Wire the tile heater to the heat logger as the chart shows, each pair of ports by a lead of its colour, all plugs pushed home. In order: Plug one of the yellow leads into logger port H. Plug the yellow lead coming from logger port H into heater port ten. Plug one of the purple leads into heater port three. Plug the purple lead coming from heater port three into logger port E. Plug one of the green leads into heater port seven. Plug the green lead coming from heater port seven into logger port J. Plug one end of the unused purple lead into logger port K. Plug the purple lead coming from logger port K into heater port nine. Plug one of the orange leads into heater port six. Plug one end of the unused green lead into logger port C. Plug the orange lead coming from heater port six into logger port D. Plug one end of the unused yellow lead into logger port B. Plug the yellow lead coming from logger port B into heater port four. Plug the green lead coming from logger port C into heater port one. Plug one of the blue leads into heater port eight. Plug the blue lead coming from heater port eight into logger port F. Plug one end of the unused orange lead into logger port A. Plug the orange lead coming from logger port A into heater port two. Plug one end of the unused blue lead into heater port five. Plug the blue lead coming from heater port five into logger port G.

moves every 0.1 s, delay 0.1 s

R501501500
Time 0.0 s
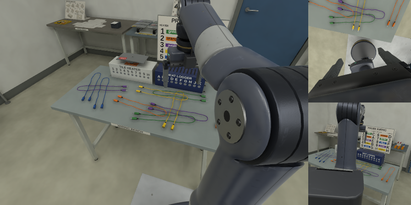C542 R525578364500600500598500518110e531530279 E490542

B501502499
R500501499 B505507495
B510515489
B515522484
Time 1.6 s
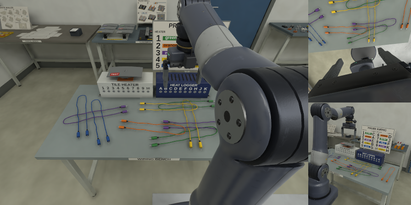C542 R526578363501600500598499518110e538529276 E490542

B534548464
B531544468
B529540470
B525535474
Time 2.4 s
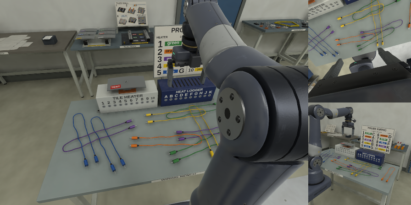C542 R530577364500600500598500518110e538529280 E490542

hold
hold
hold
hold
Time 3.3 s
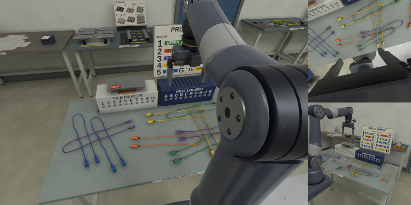C542 R530577364500600500598500518110e537529281 E490542

E507535
hold
hold
hold
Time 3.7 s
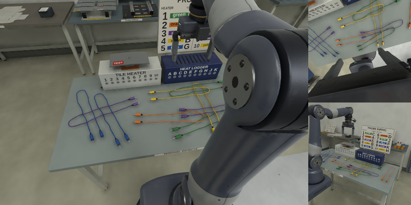C550 R533574365500600500599500515110e538526281 E491550

hold
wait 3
R495505498501500500460
R487509497501500500460
R474516495502500501460
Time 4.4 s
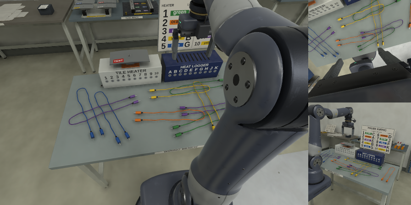C550 R532575365500600501599500515108e538526281 E491550

R462523493503500501460
R455527492504500501460
R451530492504500501460
R450531491504500501460
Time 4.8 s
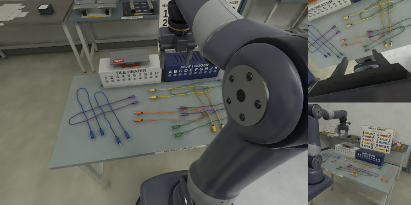C550 R516584362500600505599499515072e536525277 E491550

R448531491504500501463
R448530491504500502500
R450530491504500502500
R450530491505500502500
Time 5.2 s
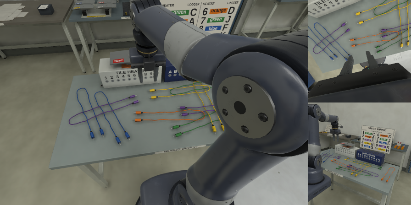C550 R493597359499599511599499515036e534525277 E491550

R449530492505499502500
R448530492504499501500
R448531491504500501500
R448531491504500502500
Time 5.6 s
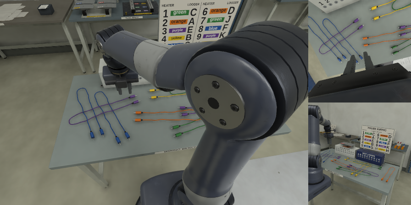C550 R470610355498598518599499515026e527527282 E491550

R449529492504500502500
R448530492504500502500
R448530491504500501500
R451528492504500501500
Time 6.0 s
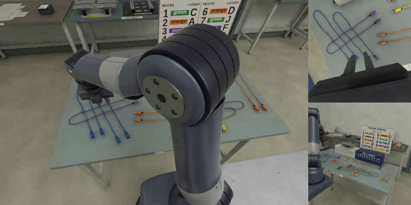C550 R447623351497597523599500515026e513531289 E491550

R457525493504500502500
R468519495503500502500
R481511497502500501500
R493505499
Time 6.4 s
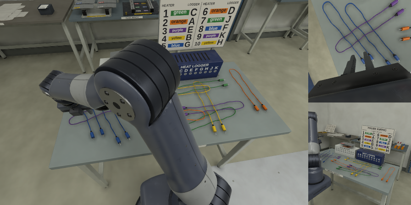C550 R428634347496596529599500515026e499538292 E491550

R499502500
hold
hold
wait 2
R503501500
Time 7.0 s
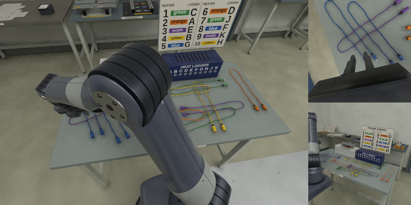C550 R425635347496596529599500515026e497539292 E491550

hold
hold
hold
R507500505500496500500
R515501512500491500500
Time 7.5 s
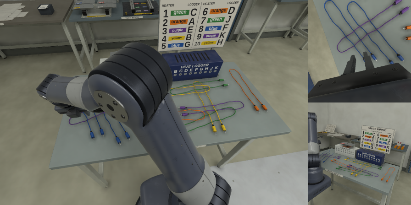C550 R426635347496596529599500515026e497538292 E491550

R526502521501485500500
R536503529501479500500
R543502535501474499500
R546503538501472499500
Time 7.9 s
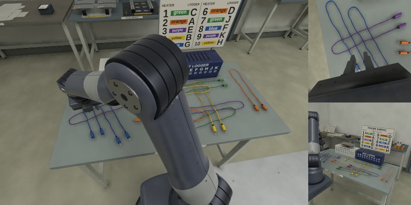C550 R436636356489595529593500536026e504536295 E491550

R547503538501471500500
R547503538502471500500
R547503538502471499500
R547503537502471499500
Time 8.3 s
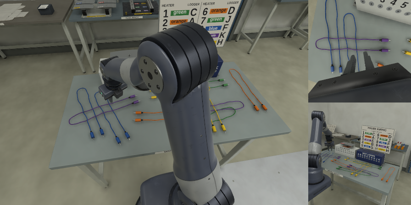C550 R456637373478595524570498572026e514535301 E491550

R547503537502471500500
R547503537502471500500
R547503538502471500500
R546504536502471501500
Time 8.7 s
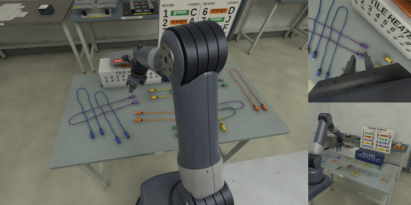C550 R477638390470594515533496594026e522538313 E491550

R544509533502473501500
R537514528502477500500
R524517518501485500500
R512516508500492500500
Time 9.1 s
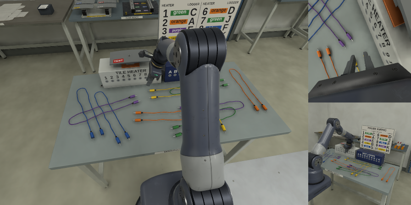C550 R495641404465594504493494600026e529548328 E491550

R505510502501497500500
hold
hold
hold
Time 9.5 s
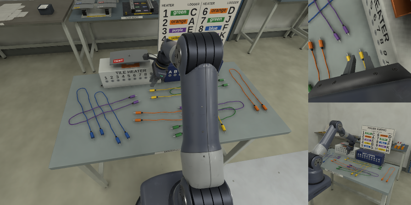C550 R498646407465594502486493599026e531551331 E491550

hold
hold
R500500499
hold
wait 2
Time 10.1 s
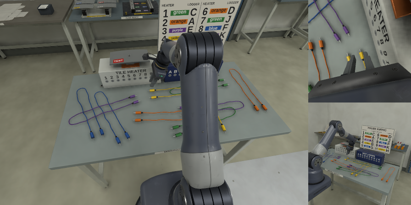C550 R498646406465594502486493599026e530551331 E491550

R502508500500499500500
R504516502
R505526503500499500500
R505530503500498500500
R504526502
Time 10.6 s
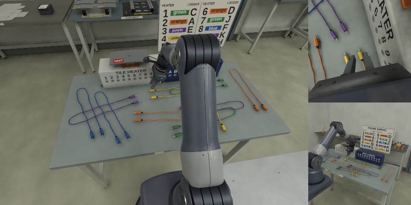C550 R499651407465594501485493599026e530554334 E491550

R502518501
R501510499
R501504499
hold
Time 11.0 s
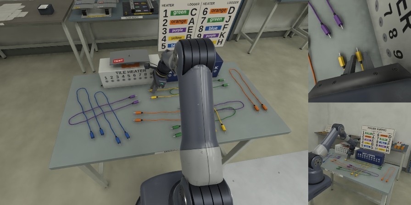C550 R499661408465594501484493598026e530558338 E491550

R502500500500500500474
hold
hold
R501500499
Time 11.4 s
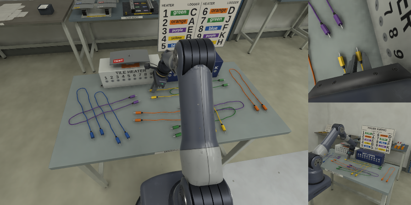C550 R499661408466594501484493598014e530558338 E491550

hold
hold
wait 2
R501492499500501501500
R503482500500504501500
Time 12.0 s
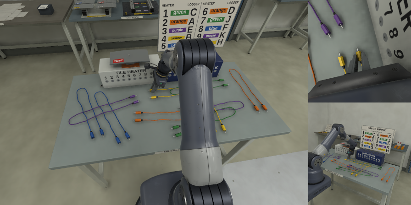C550 R499661408466594501484493598013e530558338 E491550

R511470502500510500500
R522462504499517500500
R539469507498524500500
R553482509498530500500
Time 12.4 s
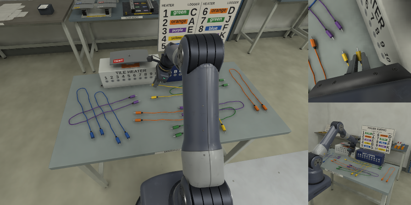C550 R504648409465594506499494600013e533552332 E491550

R561491511499532500500
R564494511499533500500
R564496511499533500500
R565496512499533500500
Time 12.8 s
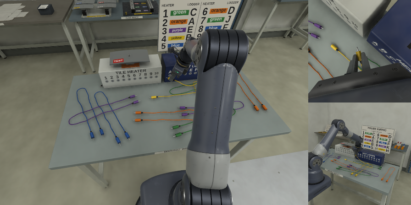C550 R529642414471594519545496589013e543548328 E491550

R565496512499532501500
R566496511499533501500
R565496510499533501500
R563498510499532501500
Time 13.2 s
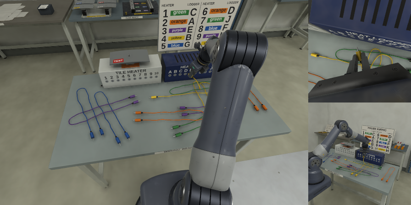C550 R558640419482594529583499556013e553549328 E491550

R553510510499526500500
R539521510500520500500
R521524508500511500500
R507519505
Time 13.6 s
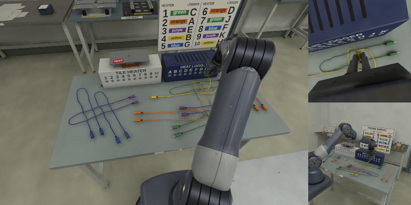C550 R581644424493594533598501518013e561555332 E491550

R501511502
R500504500501500500500
hold
hold
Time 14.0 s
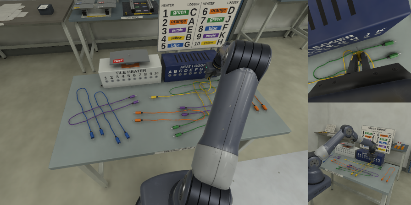C550 R582649425494594534599500516013e562558334 E491550

R501501503
R501500507499500500500
R501500508
R501500507500501500500
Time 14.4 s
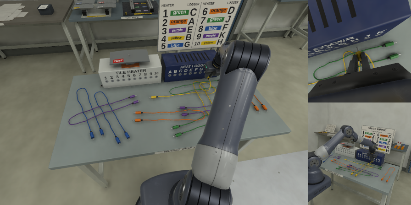C550 R582649426494594533599500516013e562559335 E491550

R502500504
hold
R501501500
R501501500
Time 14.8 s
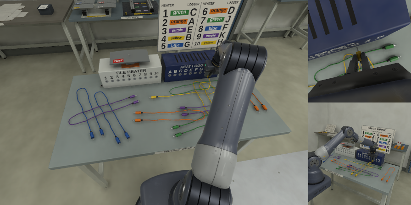C550 R582649428495594533599500515013e562560336 E491550

hold
hold
hold
R502501500
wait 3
R502500501
R502500502
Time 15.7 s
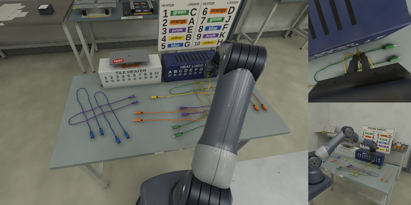C550 R582649429495594533599500515013e562561336 E491550

R502501503
R501501504
R500501505
R500501505
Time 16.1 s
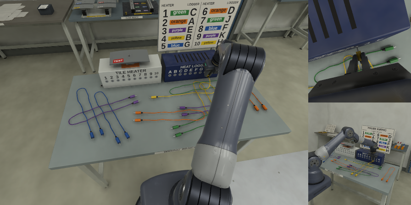C550 R582649430495594533599500515013e562562337 E491550

R501501506
R501501507
R501501508
R501501508
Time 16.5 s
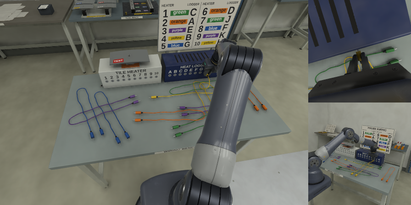C550 R582649432494594533599501515013e562564339 E491550

R501501509
R501501509
R501501507
R501501507
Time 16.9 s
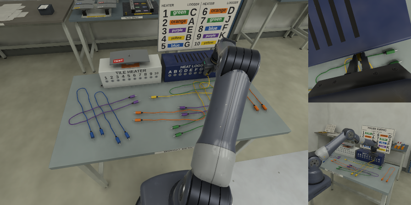C550 R582649434494595532599501515013e562565340 E491550

R501501508
R501501509
R501501510
R501501511
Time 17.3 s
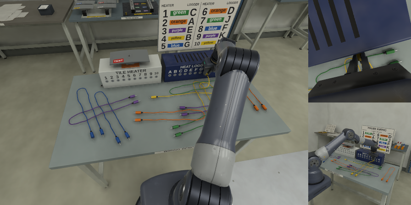C550 R582649434494595531599501515013e562566341 E491550

R501502501501500500500
hold
hold
R501501502
